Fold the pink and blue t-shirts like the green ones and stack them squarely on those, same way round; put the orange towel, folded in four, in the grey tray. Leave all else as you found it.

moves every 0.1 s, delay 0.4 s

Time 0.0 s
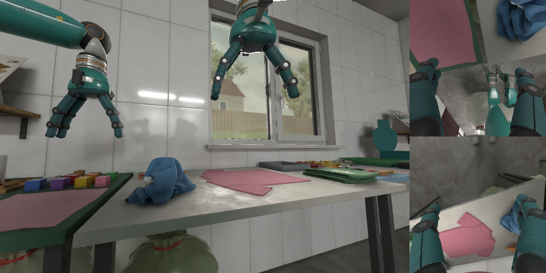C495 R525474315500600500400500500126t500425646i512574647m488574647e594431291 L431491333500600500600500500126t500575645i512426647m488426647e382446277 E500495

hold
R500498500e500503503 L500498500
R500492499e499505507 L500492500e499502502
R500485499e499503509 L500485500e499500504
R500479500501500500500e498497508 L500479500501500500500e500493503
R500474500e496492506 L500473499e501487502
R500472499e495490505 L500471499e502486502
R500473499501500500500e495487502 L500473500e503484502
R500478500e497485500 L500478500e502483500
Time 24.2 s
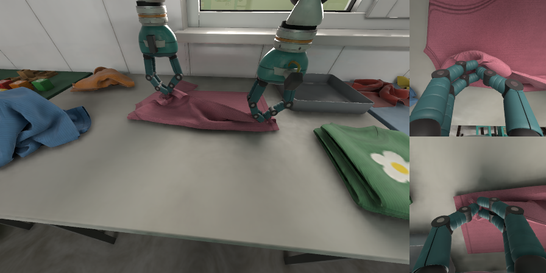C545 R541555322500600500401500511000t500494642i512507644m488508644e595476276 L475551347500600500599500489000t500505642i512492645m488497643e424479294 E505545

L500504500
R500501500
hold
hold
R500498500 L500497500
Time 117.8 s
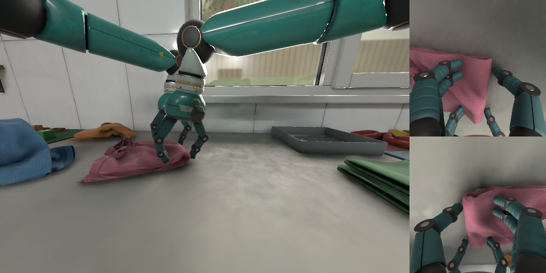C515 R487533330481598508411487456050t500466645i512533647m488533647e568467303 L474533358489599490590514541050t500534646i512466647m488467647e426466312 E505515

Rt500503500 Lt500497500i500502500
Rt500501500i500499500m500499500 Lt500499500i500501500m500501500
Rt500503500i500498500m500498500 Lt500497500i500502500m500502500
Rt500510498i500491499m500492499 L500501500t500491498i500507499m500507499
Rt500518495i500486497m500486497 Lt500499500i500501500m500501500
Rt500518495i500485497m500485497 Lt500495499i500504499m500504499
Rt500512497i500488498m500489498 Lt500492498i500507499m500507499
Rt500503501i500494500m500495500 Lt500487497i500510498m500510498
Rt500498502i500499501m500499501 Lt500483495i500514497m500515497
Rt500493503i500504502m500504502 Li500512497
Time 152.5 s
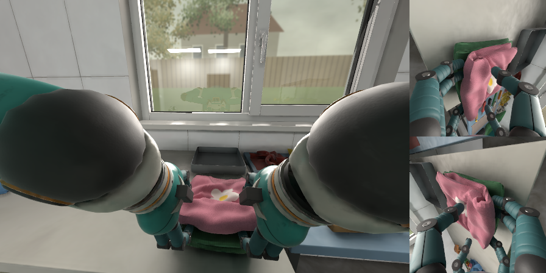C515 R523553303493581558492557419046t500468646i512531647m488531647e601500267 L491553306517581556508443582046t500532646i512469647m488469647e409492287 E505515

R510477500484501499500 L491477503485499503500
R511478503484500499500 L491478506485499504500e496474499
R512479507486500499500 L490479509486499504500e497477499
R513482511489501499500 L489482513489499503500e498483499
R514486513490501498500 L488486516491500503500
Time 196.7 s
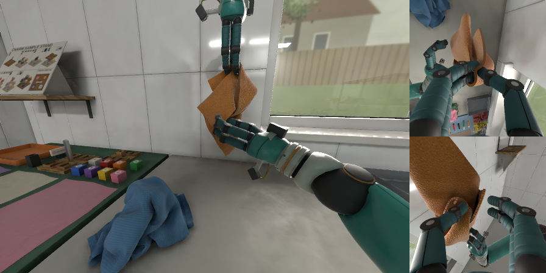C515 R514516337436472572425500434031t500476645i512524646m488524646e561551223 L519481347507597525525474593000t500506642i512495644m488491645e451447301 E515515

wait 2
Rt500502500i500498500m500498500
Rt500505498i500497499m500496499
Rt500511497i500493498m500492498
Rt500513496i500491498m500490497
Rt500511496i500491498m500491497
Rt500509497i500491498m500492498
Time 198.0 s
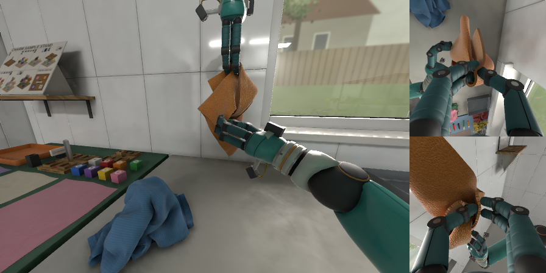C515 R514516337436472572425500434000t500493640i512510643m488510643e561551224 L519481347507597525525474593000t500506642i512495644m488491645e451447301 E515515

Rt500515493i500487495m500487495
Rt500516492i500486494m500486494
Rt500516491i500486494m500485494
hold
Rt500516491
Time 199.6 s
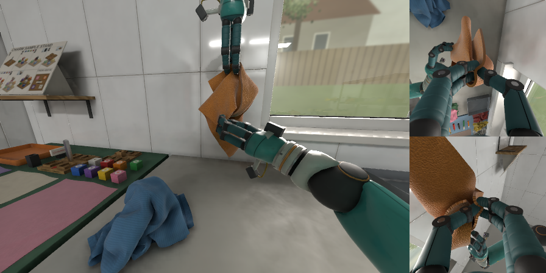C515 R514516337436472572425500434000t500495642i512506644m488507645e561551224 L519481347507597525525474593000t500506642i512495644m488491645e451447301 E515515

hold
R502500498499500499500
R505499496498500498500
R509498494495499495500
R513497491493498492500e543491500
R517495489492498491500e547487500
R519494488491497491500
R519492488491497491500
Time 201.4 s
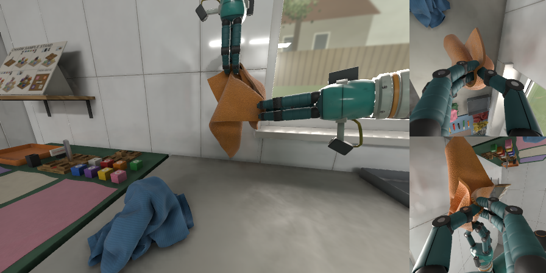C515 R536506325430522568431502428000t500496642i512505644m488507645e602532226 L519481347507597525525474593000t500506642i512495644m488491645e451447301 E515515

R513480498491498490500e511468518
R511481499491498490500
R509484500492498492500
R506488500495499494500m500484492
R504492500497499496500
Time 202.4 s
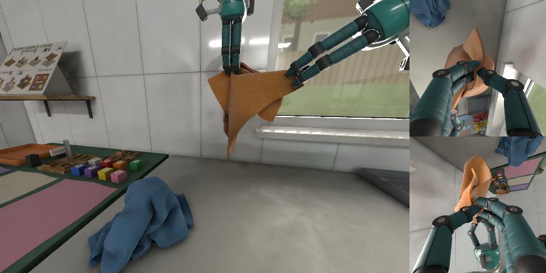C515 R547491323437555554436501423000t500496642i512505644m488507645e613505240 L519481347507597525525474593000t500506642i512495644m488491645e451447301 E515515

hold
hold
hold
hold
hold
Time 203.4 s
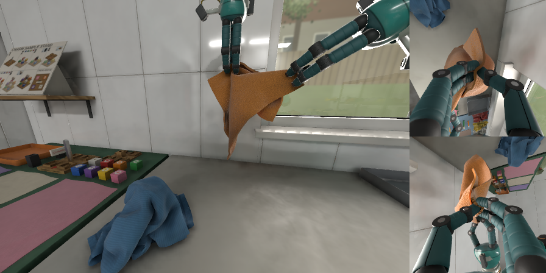C515 R547491323437555554436502423000t500496642i512505644m488507645e613505240 L519481347507597525525474593000t500506642i512495644m488491645e451447301 E515515

hold
R500497500 L500497500
R500493500 L500493500
R500486499 L500486500
R501482499499500500500 L500481500
R501479499 L500478500
R501479500 L499479500
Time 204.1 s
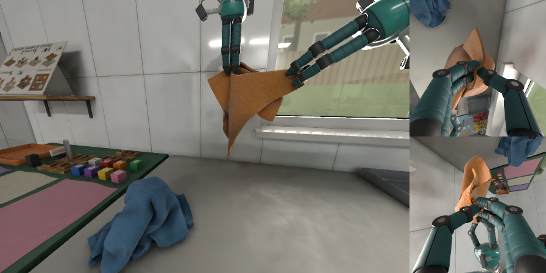C515 R547489323437555554436502423000t500496642i512505644m488507645e612504241 L519480347507597525525474593000t500506642i512495644m488491645e451446300 E515515

R500484500 L499485500
R500490500 L500491500
R500496500 L500496501t500489494i500508496m500511495
Lt500502500i500496500m500500499
Lt500512503i500489502m500492501
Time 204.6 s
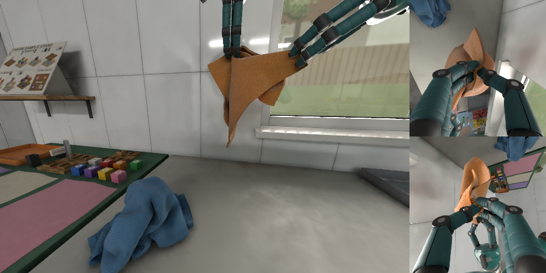C515 R547479323437555554436501423000t500496642i512505644m488507645e612498244 L519470347507597525525474593000t500506642i512495644m488491645e454441298 E515515

Lt500513503i500488502m500492501
Lt500512503i500490502m500492501
Lt500505501i500496501m500496501
Lt500501500m500499500
Lt500504500i500495500m500496500
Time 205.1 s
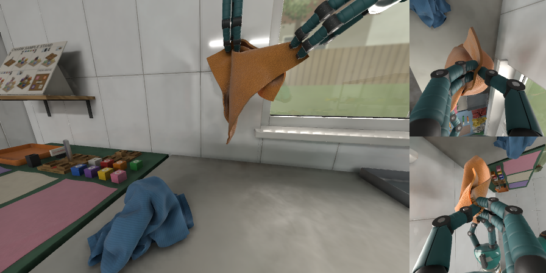C515 R547478323437555554436501424000t500496642i512505644m488507645e612497245 L519469347507597525525474593013t500515645i512486645m488485646e455440297 E515515

Lt500507500i500493500m500493500
Lt500506500m500494500
hold
hold
Li500499500
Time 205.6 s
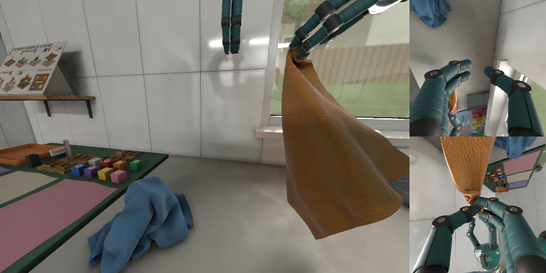C515 R547478323437555554436501424000t500496642i512505644m488507645e612497245 L519469347507597525525474593025t500522646i512480646m488480646e455440297 E515515

Lt500503500i500497500m500497500
hold
Lt500502500
hold
hold
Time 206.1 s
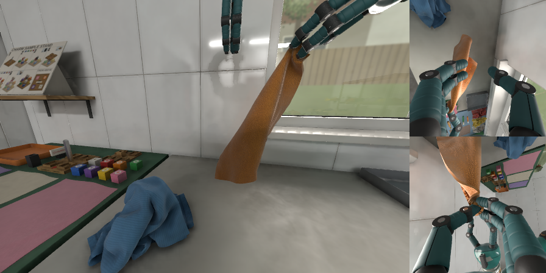C515 R547478323437555554436501424000t500496642i512505644m488507645e612497245 L519469347507597525525474593036t500527646i512474646m488474647e455440297 E515515

hold
hold
hold
hold
hold
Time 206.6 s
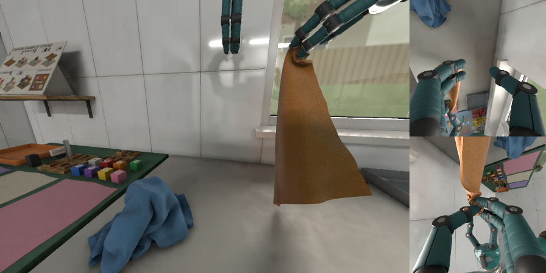C515 R547478323437555554436501424000t500496642i512505644m488507645e612497245 L519469347507597525525474593040t500529646i512472647m488472647e455440297 E515515

hold
R500499500500500498500 L498499500
R501498501500499496500 L495498501500500499500
R501495502499497493500 L490496503499501498500
R501494504498496490500 L486495504499501497500
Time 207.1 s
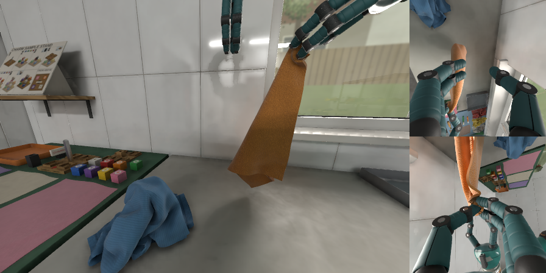C515 R547478323437555554436501424000t500496642i512505644m488507645e612497245 L519469347507597525525474593040t500529646i512472647m488472647e455440297 E515515

R500492505498495488500 L482493505499501497500
R500491505498494486500 L480493505499501496500
R501491504498494485500 L478496504498501495500
R502492504498494486500 L478502503498502493500
R501494505498495487500 L478511500498503491500
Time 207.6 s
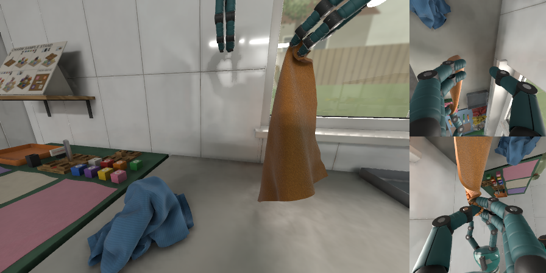C515 R548476324442565549441508420000t500496642i512505644m488507645e611489249 L513466349511596524526474593040t500529646i512472647m488472647e449440298 E515515

R500496505498495488500 L477519498497503489500
R501497504498495488500 L476522497496503488500
R502497504499496488500 L477523497496504488500
R501497504499496489500 L478523497497504488500
R501498504498496489500 L478524497496503488500
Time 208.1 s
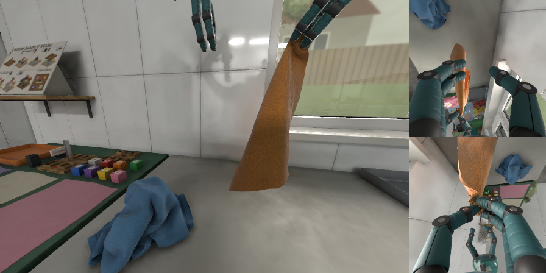C515 R549473326454579541452517414000t500496642i512505644m488507645e605475256 L503468350523595521526474593040t500529646i512472647m488472647e430446301 E515515

R501497504498495488500e490480505 L478523497496503487500
R501497504499495488500e492477502 L478522497497504488500
R501498504499496490500e493479501 L480521497497504489500
R501498503499497492500e493482502 L483518497497503490500
R501499502499498494500 L489514498498502493500
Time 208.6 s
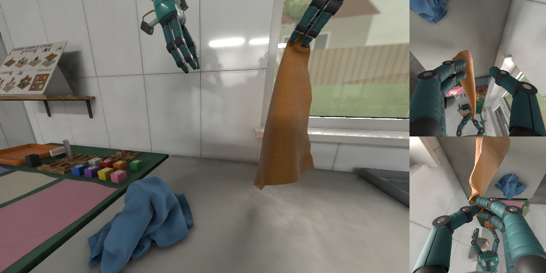C515 R550471329471589534465524409000t500496642i512505644m488507645e599466260 L490482348548587512525474593040t500529646i512472647m488472647e408459298 E515515

R501499501500499496500e498490500 L493508499499501496500
R500499501500499498500
hold
L500500500
hold
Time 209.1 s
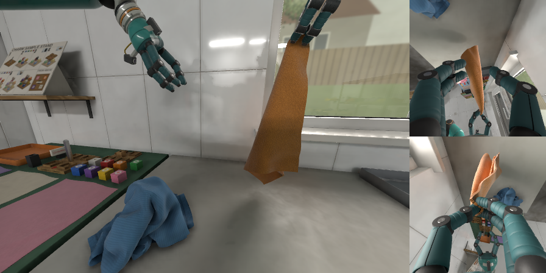C515 R551471330481593532473526407000t500496642i512505644m488507645e597457260 L483490347560579506526473593040t500529646i512472647m488472647e396468293 E515515

hold
hold
hold
hold
hold
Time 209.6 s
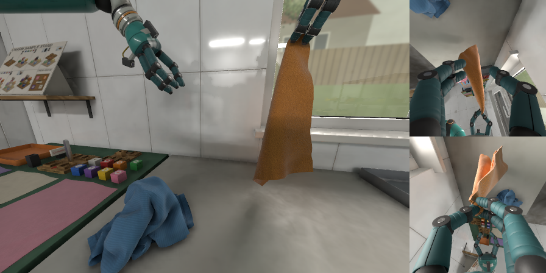C515 R551470330482593531474526407000t500496642i512505644m488507645e596457260 L482490346561579506525474593040t500529646i512472647m488472647e396468293 E515515

hold
hold
B500498500
B500493500
B501486500
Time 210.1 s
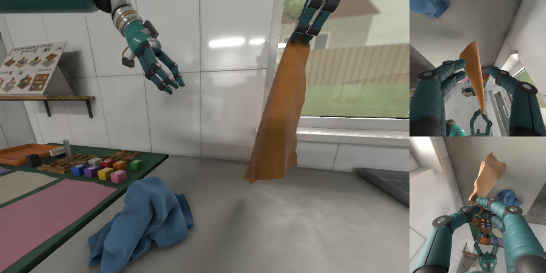C515 R551470330482593531474526407000t500496642i512505644m488507645e596457260 L482490346561579506525474593040t500529646i512472647m488472647e396468293 E515515

B501480500
B502475499
B502470499
B502467500
L501500500 B502466500
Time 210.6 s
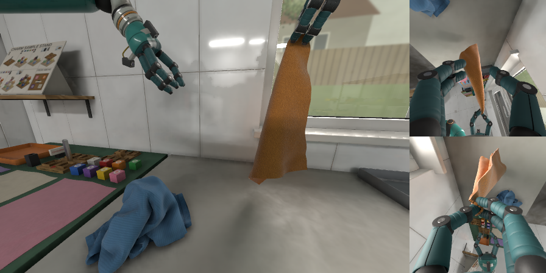C515 R551470330482593531474526407000t500496642i512505644m488507645e598457260 L482490346561579506525474593040t500529646i512472647m488472647e398468293 E515515

B502466499
B502466499
B502468500
R500500500 B501471500
B501475500
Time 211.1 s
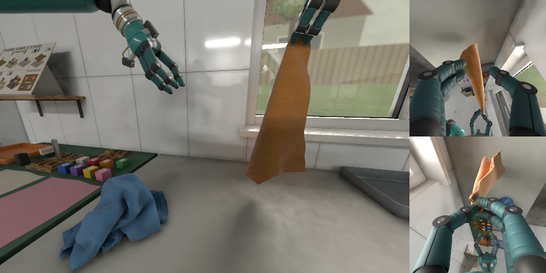C515 R551470330482593531474526407000t500496642i512505644m488507645e598457260 L482490346561579506526474593040t500529646i512472647m488472647e398468293 E515515

B501481500
B501487500
B500493499
hold
hold
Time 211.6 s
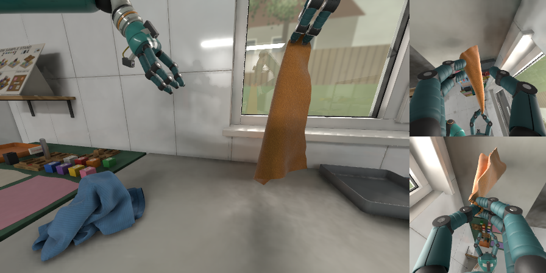C515 R551470330482593532474526407000t500496642i512505644m488507645e596457260 L482490346561579506526474593040t500529646i512472647m488472647e396468293 E515515

hold
hold
hold
hold
hold
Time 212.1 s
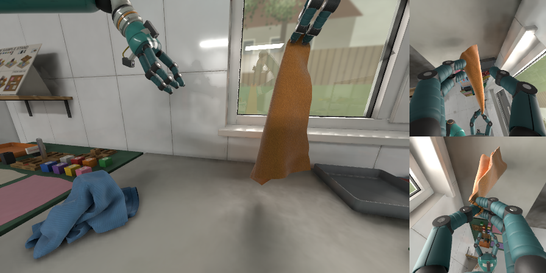C515 R551470330482593531474526407000t500496642i512505644m488507645e597457260 L482490346561579506525474593040t500529646i512472647m488472647e396468293 E515515

hold
hold
E497500
E480500
E457500
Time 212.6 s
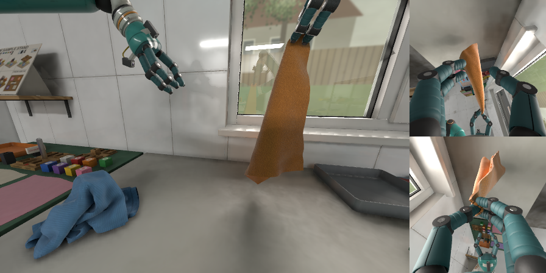C515 R551470330482593531474526407000t500496642i512505644m488507645e596457260 L482490347561579506525474593040t500529646i512472647m488472647e396468293 E515515

E440500
E445500
hold
hold
hold
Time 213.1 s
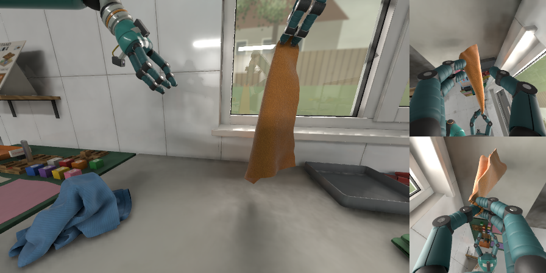C515 R540470335479593529484526405000t500496642i512505644m488507645e593457270 L470490344560579512516474595040t500529646i512472647m488472647e390468282 E509515

hold
hold
hold
hold
hold
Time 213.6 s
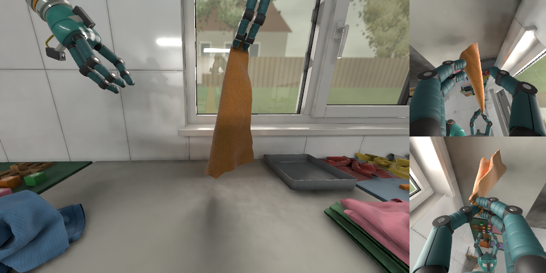C515 R523470340474593526499526404000t500496642i512505644m488507645e585457284 L452490338557579521500474596040t500529646i512472647m488472647e383468264 E500515

hold
hold
hold
R500500500500502500500
R500500500499504501500 L500501499
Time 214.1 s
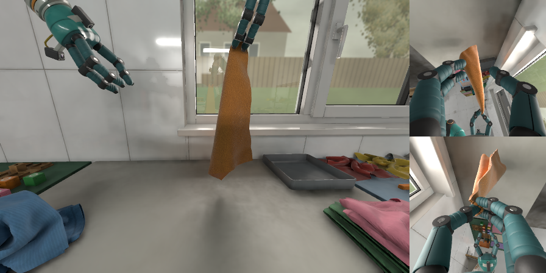C515 R522470340474593526499526404000t500496642i512505644m488507645e585457284 L452490338557579521500474596040t500529646i512472647m488472647e382468264 E500515

R499499500498507502500 L500503498500500499500
R498499499497511503500 L499504498500501498500
R498499499496514504500 L499505498501501498500
R498499499495515504500 L499505498501501497500
R498499500495515504500 L500505497
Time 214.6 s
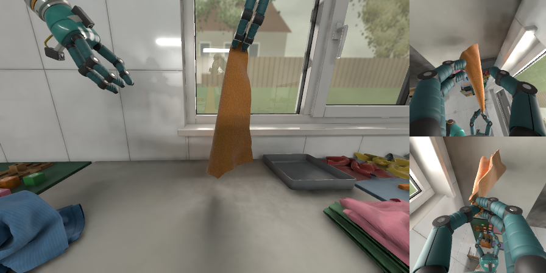C515 R522470340474593526495525403000t500496642i512505644m488507645e585457284 L452491337557579521500474596040t500529646i512472647m488472647e382468263 E500515

R498498500496516504500 L500505497500500498500
R498498499496516504500 L500505497500500497500
R497498499495516505500 L499505497501501497500
R497499499495516505500 L499506497501501498500
R498499499496516504500 L500505497500501498500
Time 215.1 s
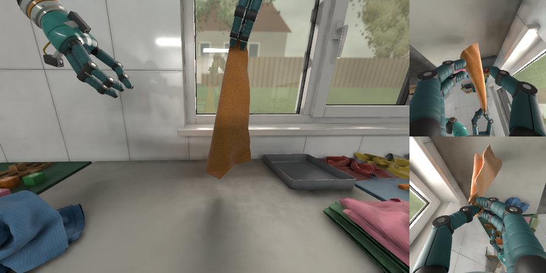C515 R521470339475593526465516408000t500496642i512505644m488507645e583457284 L452494336561576521500473596040t500529646i512472647m488472647e380470261 E500515

R498498499496516504500 L500505497500501497500
R498498499495516504500 L500505498
R498499500495516505500 L499506498501500498500
R498499500495516505500 L499505497501501497500
R498499499495516504500 L500505497500501497500
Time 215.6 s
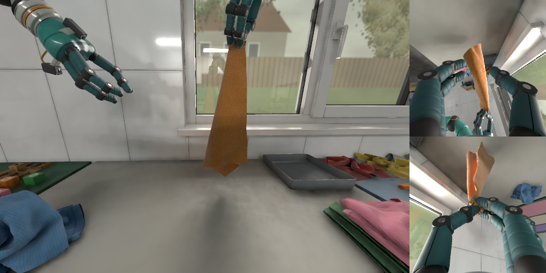C515 R520469339475593526438505422000t500496642i512505644m488507645e582456285 L452496334565573521501472596040t500529646i512472647m488472647e378473259 E500515

R498498499496516504500 L500505497500501498500
R498499499496516504500 L500505497501501498500
R498499499495515504500 L500505497501500497500
R498499499495515504500 L500506497500500497500
R498499499495516505500e501496499 L500506498500501498500
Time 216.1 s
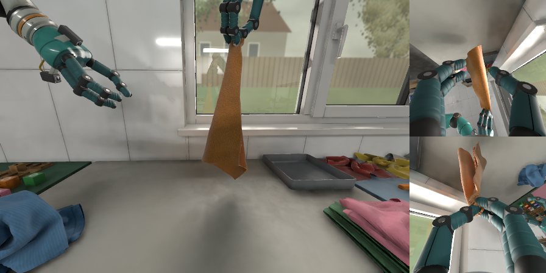C515 R519468339474593525417492444000t500496642i512505644m488507645e581456285 L452499333569570521501471596040t500529646i512472647m488472647e376475257 E500515

R498499500496516505500e503492497 L500505498501501498500
R499498500496516504500e503490497 L500505498501501497500
R498498499495516504500 L500505498
R498500499495516504500 L500506498500500498500
R498498499496516505500 L501505498499499496500
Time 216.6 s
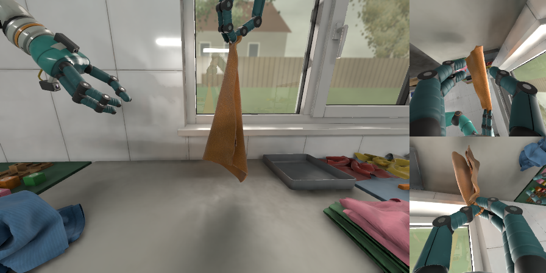C515 R518468338474593525406481472000t500496642i512505644m488507645e581455284 L452502332572566521500470595040t500529646i512472647m488472647e375478255 E500515

R498498499496516505500 L501506498498498495500
R498499499496516505500 L501505498498497495500
R498499499496516505500 L501504498498497495500
R499499499496516505500 L501505499498497494500
R498498499496516504500 L501505499497497494500
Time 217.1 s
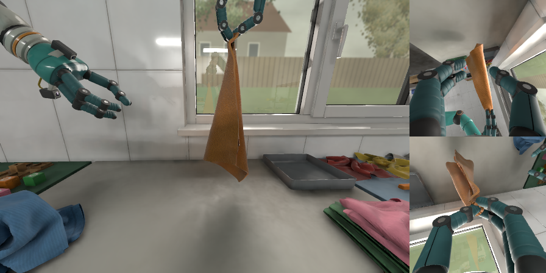C515 R517467338474593525404472503000t500496641i512505644m488507645e581453284 L452505331576562521497471596040t500529646i512472647m488472647e374480253 E500515

R498498499495516504500 L501506499497497495500
R498498499495516505500 L501505498498497495500
R498499499496516505500e502497499 L502506498498496495500
R498499499496516505500 L502505499497496495500
R498498499496516505500 L502505499497497494500
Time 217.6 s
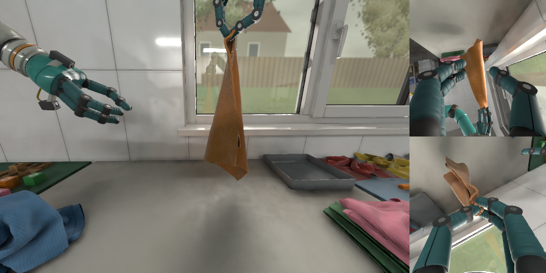C515 R516466337474593526411466531000t500496641i512505644m488507645e581453284 L453507330580555523490475596040t500529646i512472647m488472647e372483250 E500515

R498498499496516505500 L502505499498497494500
R498498499496516504500 L502506499498497495500
R498498498496516504500 L502505499498497495500
R498498499496516505500 L501505499497497495500
R498499499496516505500 L501505499497496494500
